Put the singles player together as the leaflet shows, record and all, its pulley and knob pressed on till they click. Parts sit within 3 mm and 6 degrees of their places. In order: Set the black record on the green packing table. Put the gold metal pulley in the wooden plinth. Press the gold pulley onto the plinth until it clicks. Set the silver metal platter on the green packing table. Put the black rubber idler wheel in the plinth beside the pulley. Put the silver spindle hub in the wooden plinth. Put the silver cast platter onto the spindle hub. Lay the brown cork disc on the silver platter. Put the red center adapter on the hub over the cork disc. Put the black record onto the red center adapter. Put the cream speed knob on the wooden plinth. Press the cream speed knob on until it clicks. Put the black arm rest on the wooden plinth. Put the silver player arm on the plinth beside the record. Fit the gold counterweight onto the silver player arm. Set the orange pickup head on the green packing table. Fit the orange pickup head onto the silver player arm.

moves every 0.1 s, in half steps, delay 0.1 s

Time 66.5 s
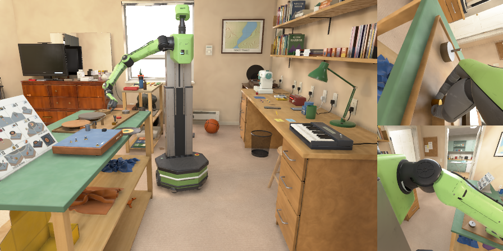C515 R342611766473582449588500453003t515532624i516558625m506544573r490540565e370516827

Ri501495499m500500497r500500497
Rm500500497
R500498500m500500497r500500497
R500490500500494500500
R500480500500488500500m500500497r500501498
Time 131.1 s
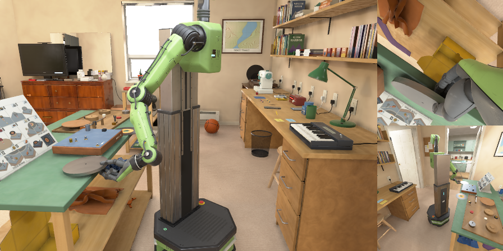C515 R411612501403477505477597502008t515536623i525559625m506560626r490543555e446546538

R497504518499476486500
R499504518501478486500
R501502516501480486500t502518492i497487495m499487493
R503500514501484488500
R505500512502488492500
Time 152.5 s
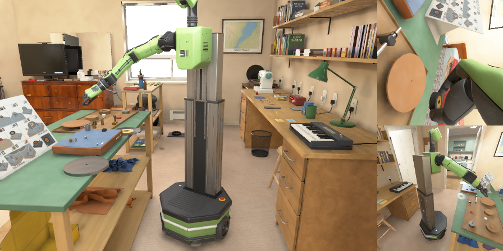C515 R334578668436572527461499408017t515525624i515568625m507545563r490542556e401505735

R500500494500500500500t500512497r500501500 B510500548
B513501559
R502500496 B515501568
R502500496 B516501574
B517501576
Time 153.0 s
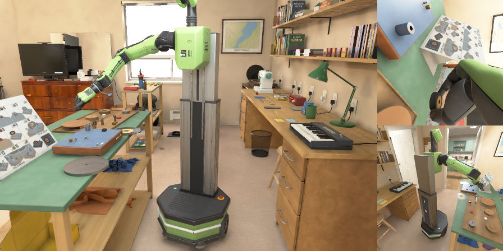C515 R336578626432572513480499402016t515525624i515568625m507545563r490543556e390505709

B517501577
B516501574
B514501568
B513501561
B511501549
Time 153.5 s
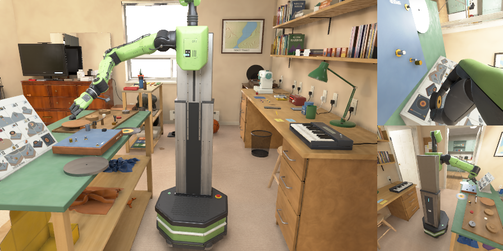C515 R352578574430572495506499400016t515525624i515568625m507545563r490543556e383506668

B508501536
R498500502 B504500522
hold
R498498504
hold
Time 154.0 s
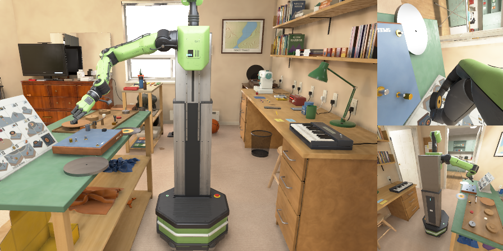C515 R361578558431572489515499401016t515525624i515568625m507545563r490543556e383506650

hold
hold
R496506500500502500500
R490514503498506502500
R488528503498508502500
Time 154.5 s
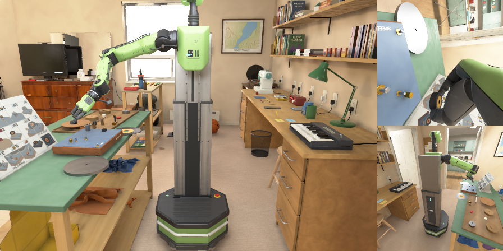C515 R360579558431572489514499401016t515525624i515568625m507545563r490543556e383506651

R492536500500508502500
R500544496500508500500
R508544492500506498500
R511540489502504498500
R513532489
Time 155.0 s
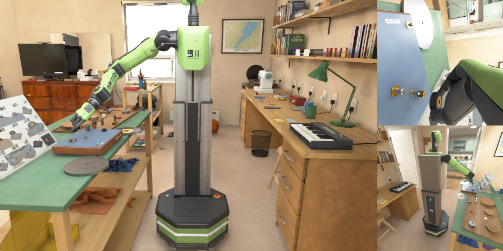C515 R360589558431572494508499400016t515525624i515568625m507545563r490543556e391525653

R514524491502502498500
R510514493
R506506496
R502502500
hold
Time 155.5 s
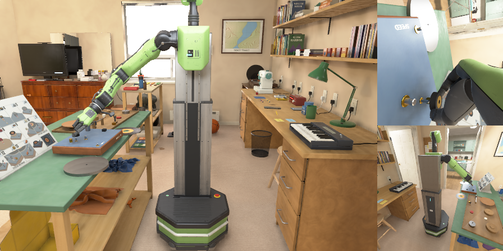C515 R362594556431572496507500400016t515525624i515568625m507545563r490543556e397533652

hold
R498504502500498500500
R498510504500494500500
R500512504500494500500
R500510502500496500500
R500508500500496500500
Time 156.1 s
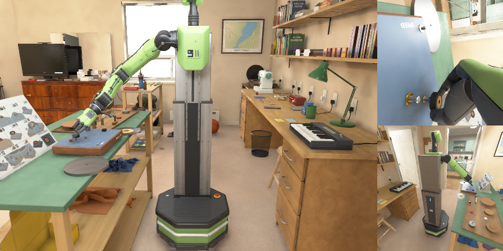C515 R362596557431572494509500400016t515525624i515568625m507545563r490543556e397533652

R500506500
R500506502500498500500
Rt503512498
hold
hold
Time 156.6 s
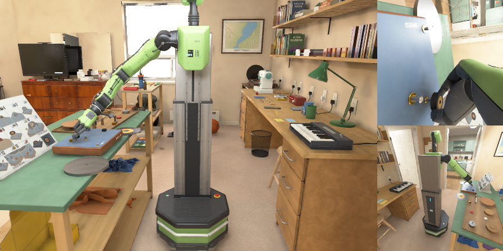C515 R362597557431572492512500401016t513525624i515568625m507545563r490543556e397534652

R500500500500502500500
R500494500500504500500
R500490500500506500500
R500488500
R502488500500504500500
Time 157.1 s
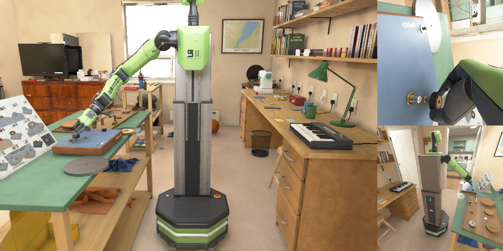C515 R362596557431572494510500400017t515525625i515568625m507545563r490543556e397533652

R502490500500504500500
hold
hold
R500498500
hold
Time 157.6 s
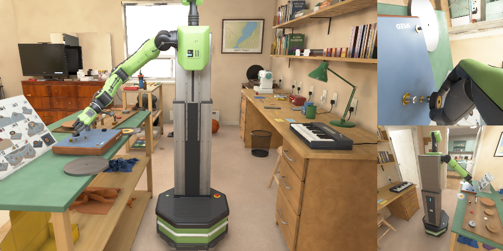C515 R362594557431572495507500400017t515525625i515568625m507545563r490543556e396532652

R500500500
R502506500500498500500
R502510498500494500500
R500512500500494500500
R500510500500494500500
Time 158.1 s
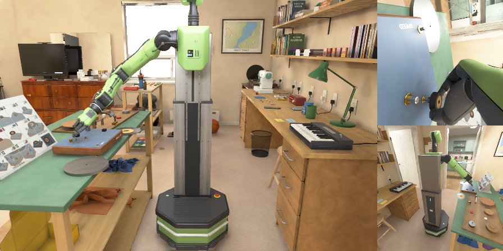C515 R362595557431572494510500400017t515525625i515568625m507545563r490543556e396533652

R500510500
R500508500
R500506502500498500500
hold
hold
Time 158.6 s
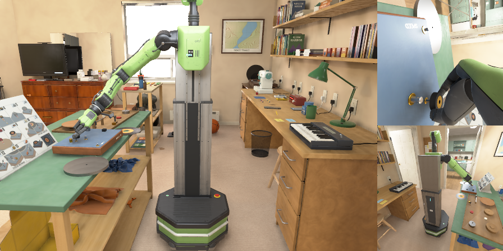C515 R362597557431572491513500401016t514525625i515568625m507545563r490543556e397534653

R500498500500502500500
R500494500500504500500
R500490500500506500500
R502486500
R502486500500504500500
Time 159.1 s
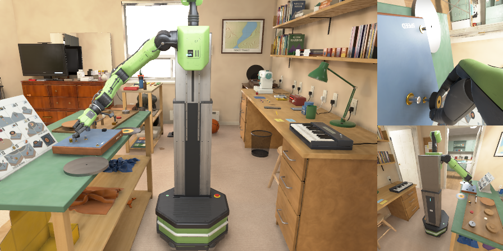C515 R362595557431572493510500400017t515525625i515568625m507545563r490543556e397533652

R500490500500504500500
R500494500
hold
hold
R500504500502502500500
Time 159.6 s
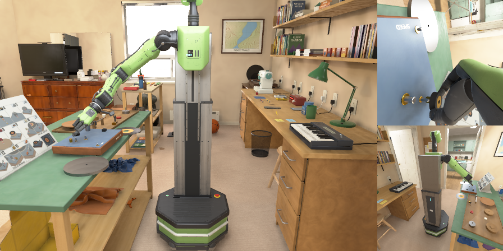C515 R362593557431572494508500400017t515525625i515568625m507545563r490543556e396532652

R500508498502506500500
R500512496
R498510496
R498510500
R500506500
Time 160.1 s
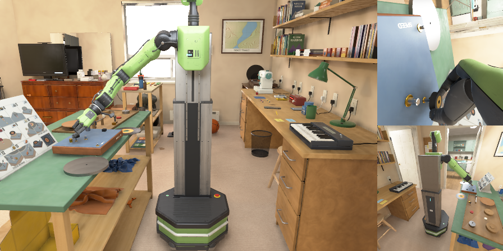C515 R362596556431573497505501400017t515525625i515568625m507545563r490543556e398535651

R500506500500498500500
R500506500t500512497
R500506502500498500500
hold
hold
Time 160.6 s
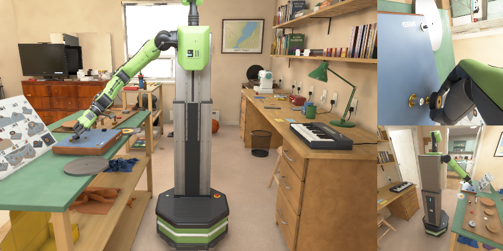C515 R362597557431573496507501400016t515525624i515568625m507545563r490543556e399536651

hold
R502506500500498500500
R502512500500496500500
R500514500500494500500
R500512500
R500508500
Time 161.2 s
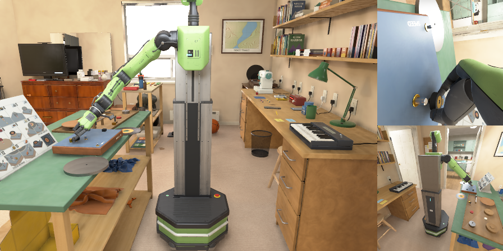C515 R362599556431573495509501400016t514525624i515568625m507545563r490543556e399536651

hold
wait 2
Rt501506499i501494499
Rt500501500i500499500
Rt500498500i500501500
Rt500497500i500503500
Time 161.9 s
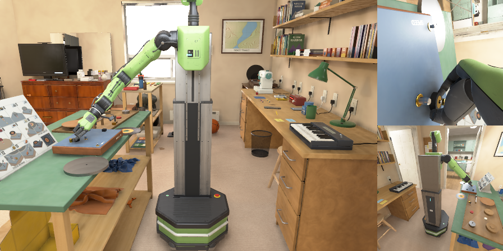C515 R362600556432573494510501401018t514524625i515569626m507545563r490543556e400537651

Rt500496500i500504500
Rt500494500i500506500m500499503r500499502
Rt500496500m500499506r500499505
Rr500499505
Rt501499500m500500506r500499505
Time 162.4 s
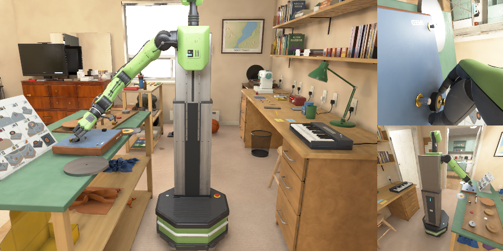C515 R362600556432573494510501401027t514518625i515575625m507544567r490542559e400537651

Rt501500500m500500506r500499505
R504492502r500499504
R508480502r500499503
R512468501r500499502
R516460501498500500500
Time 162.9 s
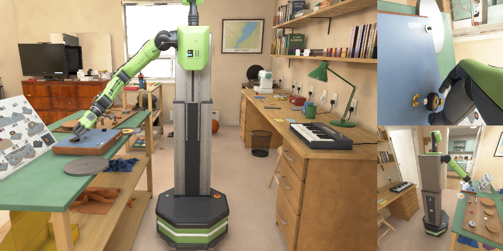C515 R363598557431573494510501400027t515518625i515576625m507544574r490541565e399536652

R512452503498500502500m500500501
R502444506498498502500
R496440506498494502500
R500444504498492502500
R506456500498492500500
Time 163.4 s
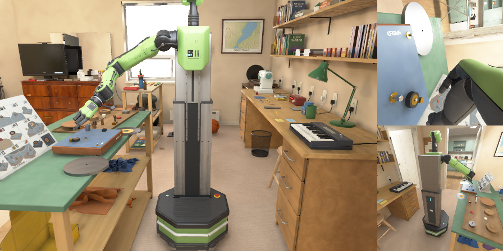C515 R364584558430571491513499401027t515518625i515576625m507544574r490540566e390522654

R510470499500492498500
R508484500
R504494500
hold
hold
hold
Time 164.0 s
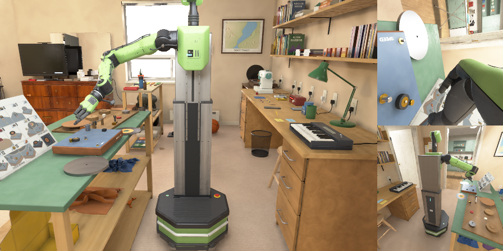C515 R365579557431572487517499401027t515518625i515576625m507544574r490540566e384509652

Rt500497501i501504501m499500504
Rt500488501i503514501m499505522
Rt500478500i505520500m498528543
Rt500474498i506524498m499552544
Rt500481497i506516498m500555528
Ri504509498m503534508
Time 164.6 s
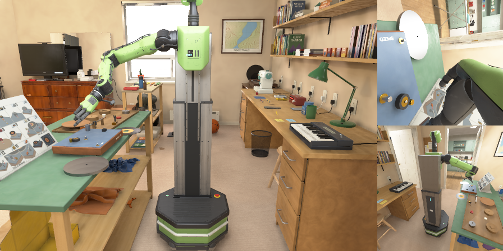C515 R365579557431572487517499401069t515498625i520596626m503567617r490540566e384509652

Ri502503499m502517500
hold
Rt500503501i500498501m500498500
R501502510502506498500t500515501i500486501m500488500
R499508524502514496500t500516501i500484501
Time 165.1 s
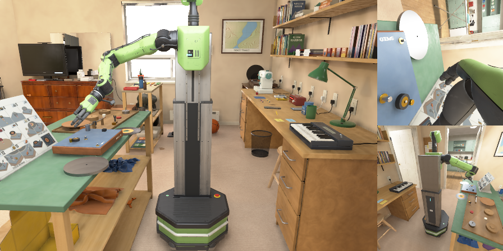C515 R365579557431572487517499401096t515489623i523605624m506605625r490540566e384509652

R498516544504526494500t500509501m500489500
R497522562504536492500t500504500m500495500
R496520576502544492500m500497500
R494518588500550494500
R497512596498554498500
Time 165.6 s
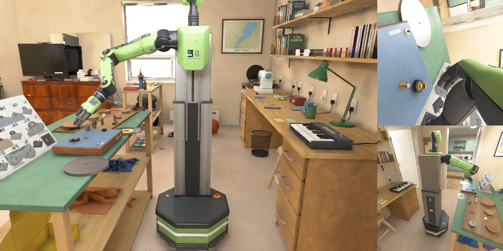C515 R365583570435576506492501400071t515504624i523589625m506590625r490540566e383506653

R499508598494554502500
R501502592492550504500
R500498580492542506500
R501494566492534508500
R501492554494528508500
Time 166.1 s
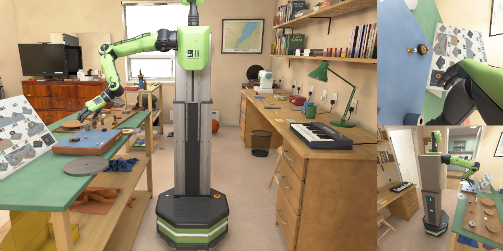C515 R364584594442576528450494413071t515504624i523589625m506590625r490540566e381498652

R500494540494522506500
R499494528496516506500
R501496516
hold
hold
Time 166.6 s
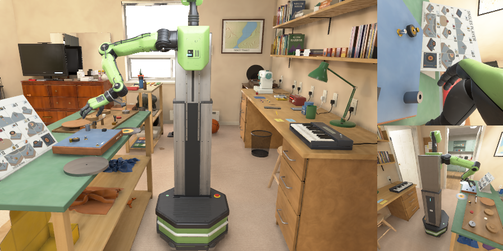C515 R364582604443574535437487424071t515504624i523589625m506590625r490540566e381498653

hold
hold
B499500499
B496500492
B490500479
B483501465
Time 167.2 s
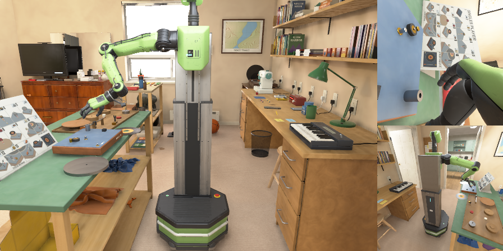C515 R364583605443574536436488424071t515504624i523589625m506590625r490540566e381498655

B476501452
R498498508 B471502442
R500498506 B467502433
B464502427
R502500500498502500500 B461503424
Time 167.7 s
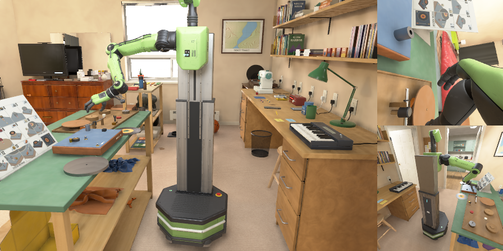C515 R357583644450574545424487436071t515504624i523589625m506590625r490540566e383497689

B460503420
R502498504 B460503421
B462503424
B464503428
B468502436
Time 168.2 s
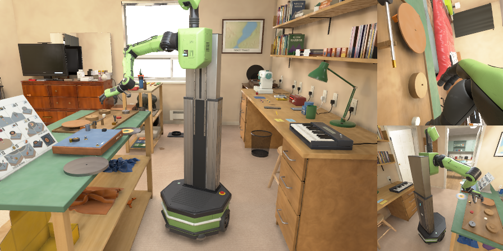C515 R362583707465575557409487461071t515504624i523589625m506590625r490540566e399498743

B472502447
R500500496 B477501456
B484501469
R498498494 B491501482
hold
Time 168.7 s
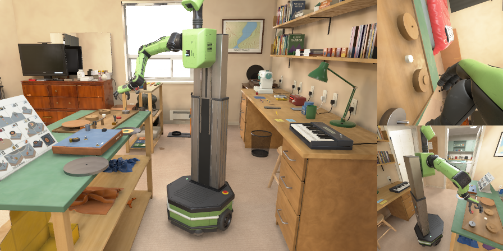C515 R374583747476575562403487479071t515504624i523589625m506590625r490540566e418498775

hold
hold
R500500500
R502500500500498500500
hold
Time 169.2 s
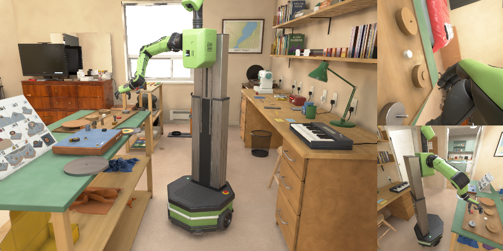C515 R375582748477574563403487480071t515504624i523589625m506590625r490540566e419498777

hold
R498512504498500496500
R498524508498502494500
R501536512495502490500
R501542514493502490500
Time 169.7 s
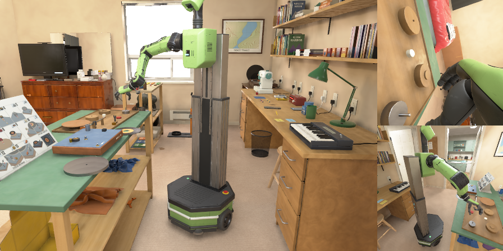C515 R375585749478576562403489479071t515504624i523589625m506590625r490540566e420500778

R501540512493502490500
R500534506496502492500
R502526504496500494500
R502518502498500496500
R502508502
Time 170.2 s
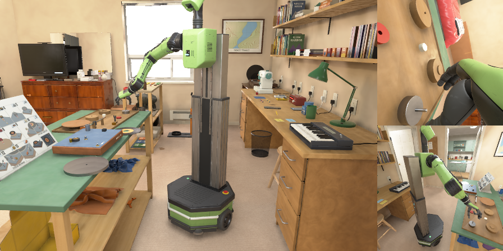C515 R375594751486580559402496481071t515504624i523589625m506590625r490540566e428509781

hold
hold
hold
hold
R496508506498506502500
R493518514498514502500
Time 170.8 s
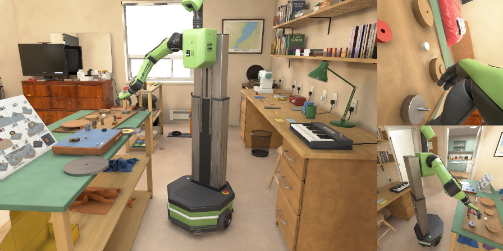C515 R375596751486580559402497481071t515504624i523589625m506590625r490540566e429510781

R495530516498522500500
R499536514498524498500
R503538510498522496500
R504534506498518496500
R502528504498516496500
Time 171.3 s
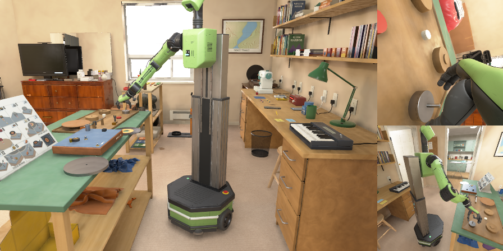C515 R375603755497581558400498499071t515504624i523589625m506590625r490540566e436523779

R500524504498514498500
R500520504498510498500
R502516504500508498500
R502508502
R500502502500502500500
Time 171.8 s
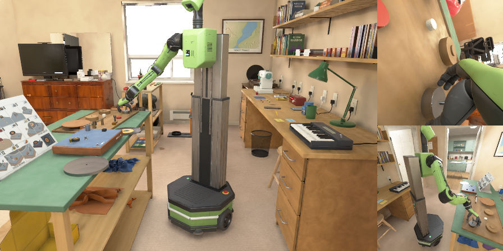C515 R376610756506582557401500510071t515504624i523589625m506590625r490540566e439531775

hold
R500500500t500505500i500494500m500495500
hold
Rt500505500m500495500
Rt500505500i500495500m500495500
Rt500505500i500495500m500495500
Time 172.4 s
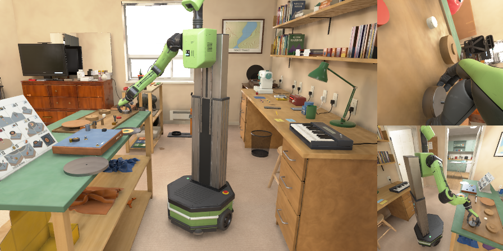C515 R376610756507582557401500511061t515509624i523584625m506585625r490540566e439532775

Ri500495500m500495500
Rt500499500i501500500m500495500
Rt500499500m500499500
Rt500509499i500496500m500497499r500500499
Rt501518498i499492499m500494498r500500497
Rt501524497i499489499m500491498
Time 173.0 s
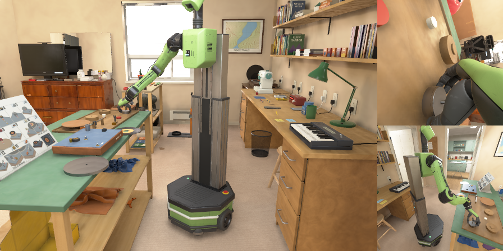C515 R376610756506582557401500511053t515512624i524580625m506580625r490540566e439532775

Rm500490498r500500497
Rt501522497i499488499m500488498r500500497
hold
Rm500488497r500500497
Rt501522496r500501497
hold
R500494500500496500500r500501497
R500484502502492502500
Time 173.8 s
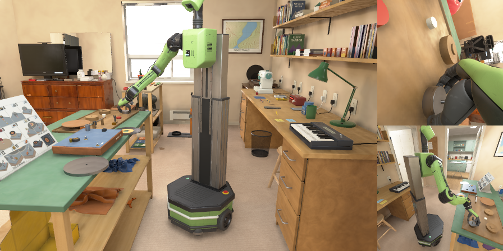C515 R376610756506582557401500511051t515514624i524580625m506579625r490541558e439532775

R500474502502486504500
R500466504502480504500r500501499
R500462502502476504500
R500462502502474502500
R504466498502476502500
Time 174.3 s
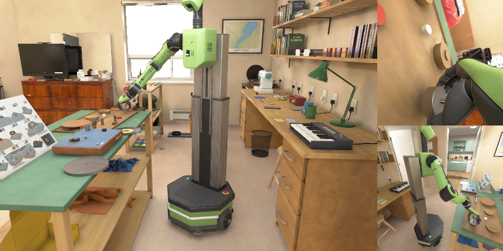C515 R375603757496581558400497497051t515513624i524580625m506579625r490542556e435520780

R508468494502480500500
R510464492506486502500
R507452490510494507500
R501440488513500513500
R493436484515504517500
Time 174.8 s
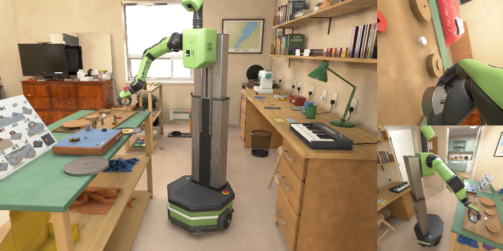C515 R376593755484578560402495481051t515513624i524580626m506579625r490542556e424502780

R485440481515506515500
R477452479511508511500
R471468477508508504500
R469482472506510498500
R470492461502510492500
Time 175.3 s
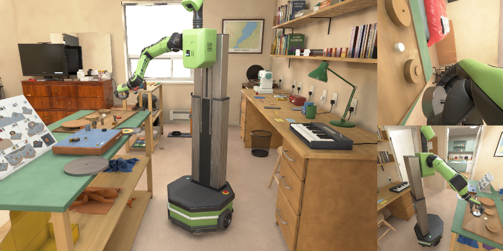C515 R371580751479569569402486485051t515513624i524579626m506579625r490542556e422503778

R473498451499506488500
R477502437497502482500
R480508423495496480500
R481510411493490478500
R481512401491482476500
